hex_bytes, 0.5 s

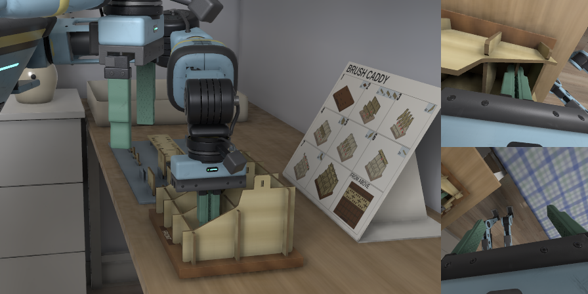R -93 158 733, 0 100 1, -10 1 -99, 110. L -13 387 1008, 1 100 0, -96 1 -26, 3. Base. Camera 1200, 0 24 97, 100 -2 0

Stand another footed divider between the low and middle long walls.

8008008008008008000008007FE74E800800800D5F800800800
